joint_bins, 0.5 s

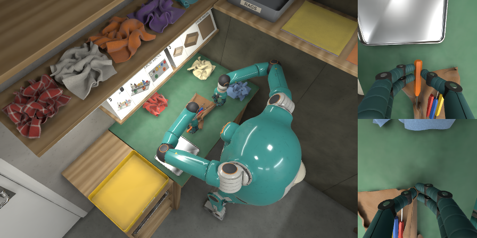R joints 48 72 -51 119 -107 83 55, 372 -288 30, 1 1 -100, -100 0 -1, 0, tips 0 -9 146, 12 4 147, -12 4 147. L joints 79 29 -71 99 -107 89 79, 396 -5 48, 1 0 -100, 100 -9 1, 10, tips 0 15 145, 12 -12 146, -12 -12 146. Torso joints 477. Base. Camera 11 637 1422, 30 -41 -86, -79 -61 1

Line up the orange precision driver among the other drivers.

128 129 128 128 128 128 127 0 128 128 128 128 128 128 128 128 128 128 130 128 129 128 128 127 0 128 128 128 128 128 128 128 128 128 128 128 128 128
